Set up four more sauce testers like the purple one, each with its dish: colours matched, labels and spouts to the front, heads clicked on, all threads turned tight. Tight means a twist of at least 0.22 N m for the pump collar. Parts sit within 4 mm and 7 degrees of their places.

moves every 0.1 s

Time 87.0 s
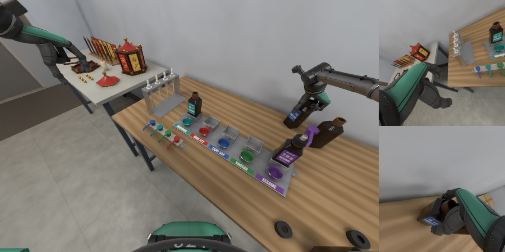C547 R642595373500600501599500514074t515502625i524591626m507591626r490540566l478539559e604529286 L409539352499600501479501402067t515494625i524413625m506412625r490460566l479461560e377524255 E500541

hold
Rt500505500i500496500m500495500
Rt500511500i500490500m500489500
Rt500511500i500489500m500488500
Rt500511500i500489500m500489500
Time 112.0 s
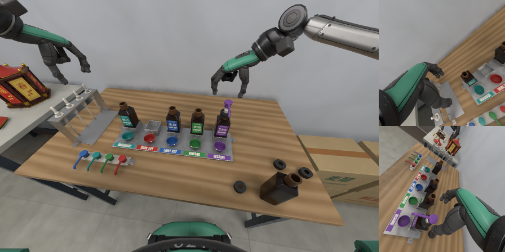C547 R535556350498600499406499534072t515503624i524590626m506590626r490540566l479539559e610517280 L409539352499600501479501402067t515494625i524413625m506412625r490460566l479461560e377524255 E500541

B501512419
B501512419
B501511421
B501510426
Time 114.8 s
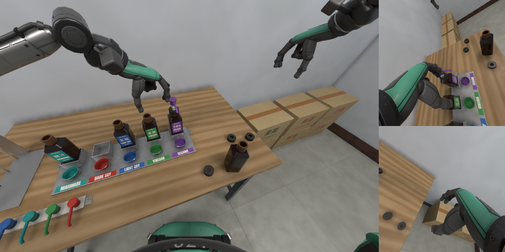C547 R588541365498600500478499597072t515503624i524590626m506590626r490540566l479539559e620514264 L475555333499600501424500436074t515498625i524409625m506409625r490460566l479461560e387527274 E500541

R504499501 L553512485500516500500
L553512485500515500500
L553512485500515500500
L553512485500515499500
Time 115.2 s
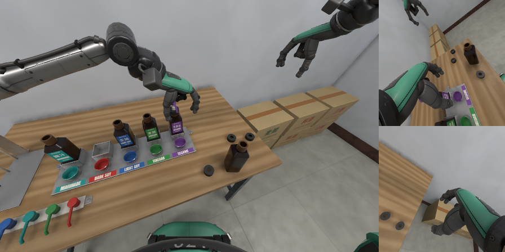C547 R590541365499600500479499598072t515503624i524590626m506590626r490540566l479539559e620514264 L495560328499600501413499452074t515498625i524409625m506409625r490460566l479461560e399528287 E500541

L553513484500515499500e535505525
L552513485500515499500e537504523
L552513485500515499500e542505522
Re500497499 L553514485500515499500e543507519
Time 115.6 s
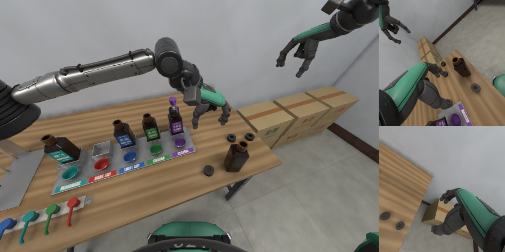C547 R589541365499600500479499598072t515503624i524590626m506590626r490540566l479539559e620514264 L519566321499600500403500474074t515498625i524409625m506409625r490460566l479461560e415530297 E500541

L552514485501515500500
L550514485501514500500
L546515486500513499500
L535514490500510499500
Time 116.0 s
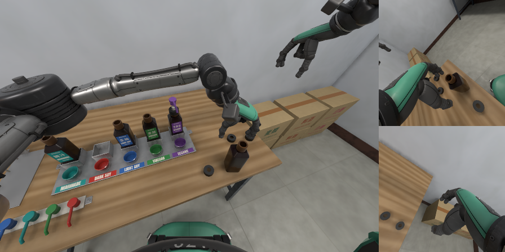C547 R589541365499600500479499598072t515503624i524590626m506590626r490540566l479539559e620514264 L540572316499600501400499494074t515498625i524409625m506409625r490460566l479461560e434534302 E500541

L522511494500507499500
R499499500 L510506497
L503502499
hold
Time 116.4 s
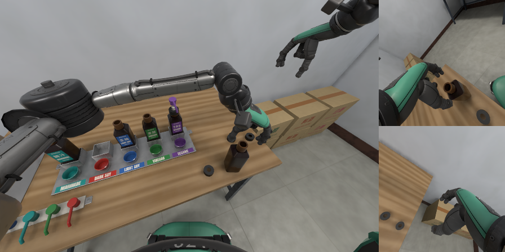C547 R589541365499600500479499598072t515503624i524590626m506590626r490540566l479539559e620514264 L546575314500600501400500501074t515498625i524409625m506409625r490460566l479461560e440536303 E500541

L500500500
hold
hold
L499507501
L499514502
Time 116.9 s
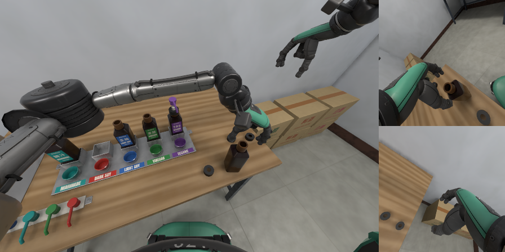C547 R589541365499600500479499598072t515503624i524590626m506590626r490540566l479539559e620514264 L546576314500600501400500501074t515498625i524409625m506409625r490460566l479461560e440536303 E500541

L499523502
L500528500e498510499
L500531499
L500530500
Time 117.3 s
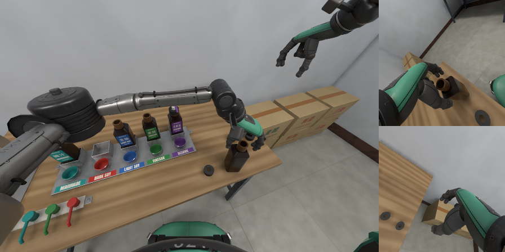C547 R589540365499600500479500598072t515503624i524590626m506590626r490540566l479539559e620514264 L546587314500600501400500500074t515498625i524409625m506409625r490460566l479461560e439540302 E500541

L500524500
L500518499
L500510499
L500505500
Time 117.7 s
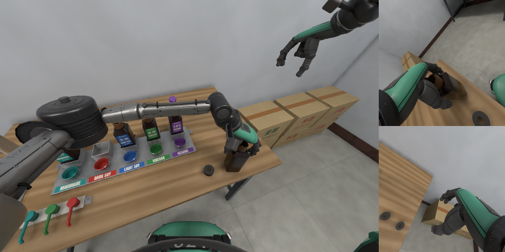C547 R589540365499600500479499598072t515503624i524590626m506590626r490540566l479539559e620514264 L546595314500600501400500500074t515498625i524409625m506409625r490460566l479461560e440544301 E500541

hold
hold
hold
Lt500495500i500506500m500506500
Lt500490500i500512500m500511500
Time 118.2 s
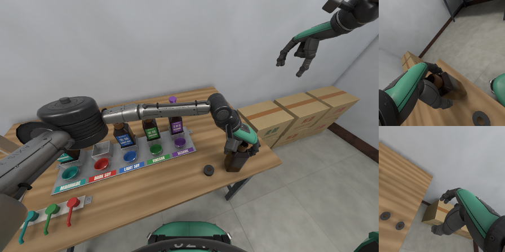C547 R589540365499600500479499598072t515503624i524590626m506590626r490540566l479539559e620514264 L546595315500600501400500500067t515495625i524413625m506412625r490460566l479461560e440545301 E500541

Lt500489500i500513500m500512500
Lt500490500i500511500m500511500
Lt500501500i499500500m500501500
Lt501492499i499503500m500502499r500500499l500499499
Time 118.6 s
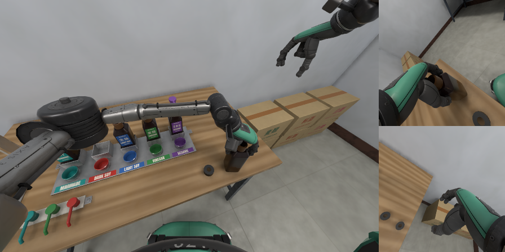C547 R589540365499600500479499598072t515503624i524590626m506590626r490540566l479539559e620514264 L546595314500600501400500500056t515490625i524420626m506420626r490460566l479461560e440545301 E500541

Lt501482498i499507499m500506498r500500497l501500497
Lt501476496i499511498m499510497l501500497
Lt501478497r500500497l501500497
Lt501476496i499514498m500513497r500500497l501500497
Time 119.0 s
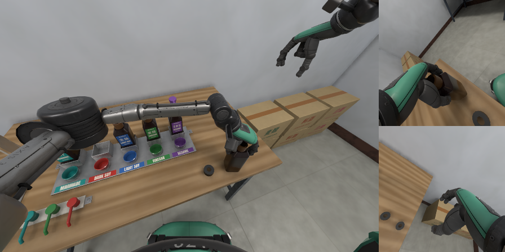C547 R589540365499600500479499598072t515503624i524590626m506590626r490540566l479539559e620514264 L546595314500600501400500500052t515488624i524420625m506420625r490460563l479461557e440545301 E500541

Lr500500497
Lr500500497l500500498
L499495499
L499488499r499499498l500499498
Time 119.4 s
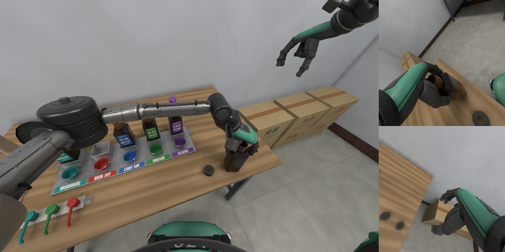C547 R589540365499600500479499598072t515503624i524590626m506590626r490540566l479539559e620514264 L546594314500600501400500500052t515488624i524421625m507420625r491460559l479461554e440544301 E500541

L496477500501502499500
L490468500500505499500
L478465500500511500500i499512499m499512498r500499498l500499499
L463468500500518500500e474489497
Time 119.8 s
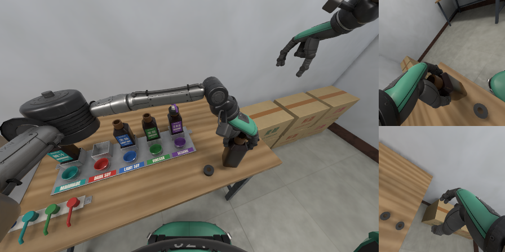C547 R589540365499600500479499598072t515503624i524590626m506590626r490540566l479539559e620514264 L540583314500600501401500511052t515488624i524421625m506420625r490459557l479459552e435541302 E500541

L452477500500523500500e468495494
L447485500500526500500i499513498r500498499l500499499e468500492
L446493499499527501500e471504491
L445496499499527501500e473504490
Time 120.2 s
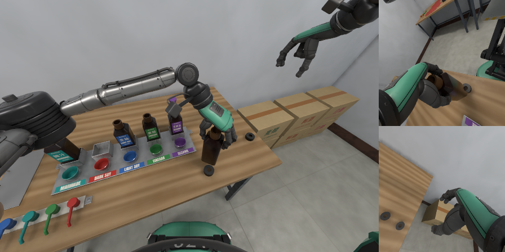C547 R589540365499600500479499598072t515503624i524590626m506590626r490540566l479539559e620514264 L519578314501600502411500545052t515488624i524421626m506420626r490457556l478458551e423540298 E500541

L445498499499527501500e476503490
L445499499500528501500e478501490
L446500499500527501500e480500490
L448501500499526501500e482499491
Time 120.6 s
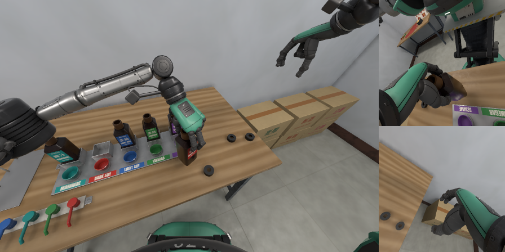C547 R589540365499600500479499598072t515503624i524590626m506590626r490540566l479539559e620514264 L497578314501600502434499575052t515488624i524421626m506420626r490457556l478458551e413542294 E500541

L457500500499521501500e486498493
L469499500499516501500e490498495
L481499500500510501500e495498497
L491499499
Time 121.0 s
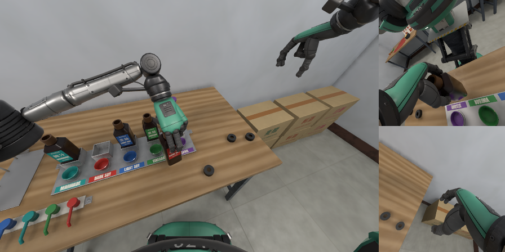C547 R589540365499600500479499598072t515503624i524590626m506590626r490540566l479539559e620514264 L485578314501600502450499587052t515488624i524421625m506420626r490457556l478458551e408541292 E500541

L497499499
hold
hold
hold
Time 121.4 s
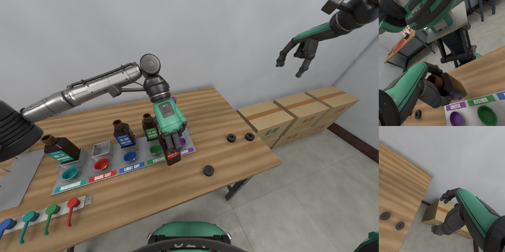C547 R589541365499600500479499598072t515503624i524590626m506590626r490540566l479539559e620514264 L485578314501600501450499587052t515488624i524421626m506420626r490457556l478458551e408541291 E500541

L492495496500501500500
L482491492500502500500
L468486489500502500500
L458483487499503500500
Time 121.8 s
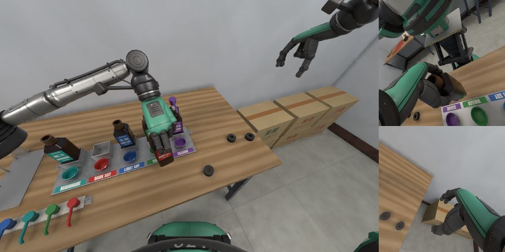C547 R589541365499600500479499598072t515503624i524590626m506590626r490540566l479539559e620514264 L476575311501600502452499588052t515488624i524421626m506420626r490457556l478458551e402540288 E500541

L450480488499503500500e467488474
L447479491500503500500
L446478496500503501500
L446478500499504501500
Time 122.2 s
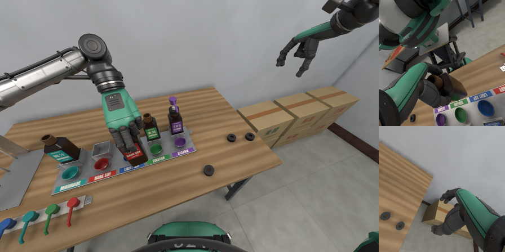C547 R589540365499600500479499598072t515503624i524590626m506590626r490540566l479539559e620514264 L454567308501600502456499590052t515488624i524421626m506420626r490457556l478458551e390536277 E500541

L446479505499504501500
L447480510499504501500e486481482
L449484514500504501500e489466485
L452487517500503501500e492456486
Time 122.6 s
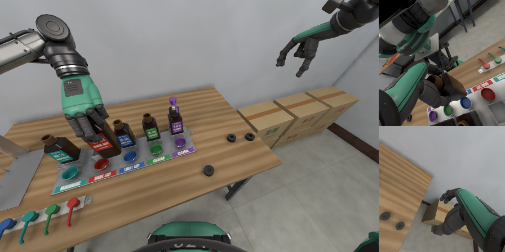C547 R589540365499600500479499598072t515503624i524590626m506590626r490540566l479539559e620513264 L433560312501600501462499592052t515488624i524421626m506420626r490457556l478458551e384528269 E500541

Re500500499 L452493521500503500500t503475496e499457492
Re500499499 L451498525500503500500e505461498
L452510526500503501500e508474505
L456521526500502501500e509492512
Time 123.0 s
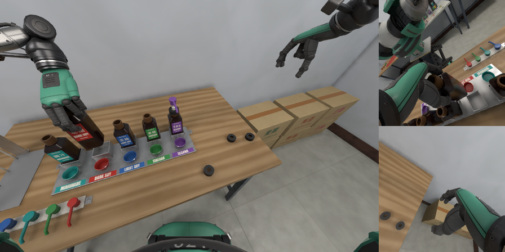C547 R589541365499600500479500598072t515503624i524590626m506590626r490540566l479539559e620514264 L414562321502600500465500594052t516488625i524421625m506421626r490457556l478458551e385514268 E500541

L466532523500502501500e508504514
L477541517e506511513
L488539510e505510510
L495530504501501501500
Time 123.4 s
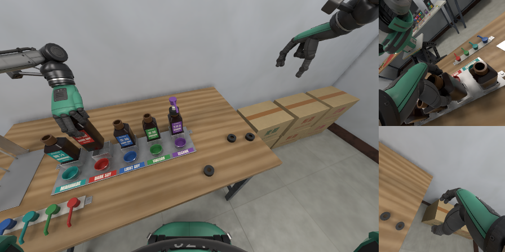C547 R589541365499600500479500598072t515503624i524590626m506590626r490540566l479539559e620513264 L405577328501600500466500594052t516488625i524421625m506421626r490457556l478458551e387517272 E500541

L499516501
L501506500
L501501499t500475496
hold
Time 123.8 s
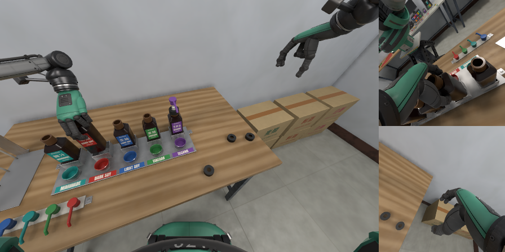C547 R589540365499600500479499598072t515503624i524590626m506590626r490540566l479539559e620513264 L405581328501600501467499594052t516488625i524421625m506421626r490457556l478458551e387518273 E500541

hold
L502503500
L504507499500501501500
L504510499
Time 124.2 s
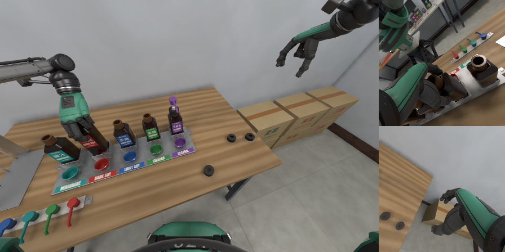C547 R589540365499600500479499598072t515503624i524590626m506590626r490540566l479539559e620513264 L406583328500600501467499595052t515488624i524421625m506421626r490457556l478458551e388519273 E500541

L502509499
L501505500
L500501500
hold
hold
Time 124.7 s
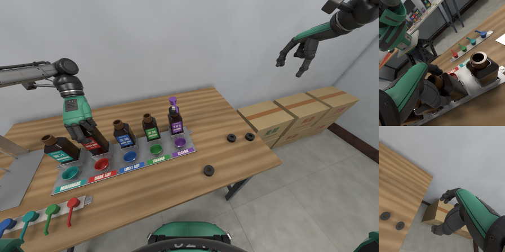C547 R589540365499600500479499598072t515503624i524590626m506590626r490540566l479539559e620513264 L406586328500600501467499595052t515488624i524421625m506421626r490457556l478458551e388520274 E500541

hold
L501506499
L501513499
L500517500
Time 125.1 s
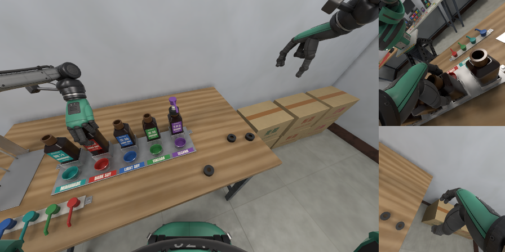C547 R589540365499600500479499598072t515503624i524590626m506590626r490540566l479539559e620513264 L406589328500600501467499595052t515488624i524421625m506421626r490457556l478458551e388521274 E500541

L500515500
L500509500
L500503499
L500499500
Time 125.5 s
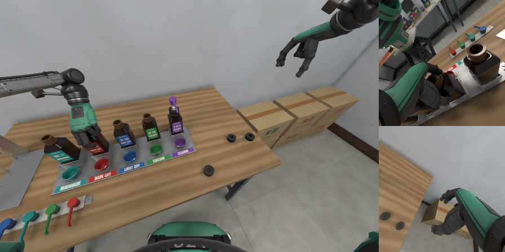C547 R589540365499600500479499598072t515503624i524590626m506590626r490540566l479539559e620513264 L406593328500600501467499595052t515488624i524421625m506421626r490457556l478458551e388523275 E500541

hold
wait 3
L500500500t502481498i499509499m500509498
Lt501494500i500503500m500503500
Lt500501500i500499500m500499500
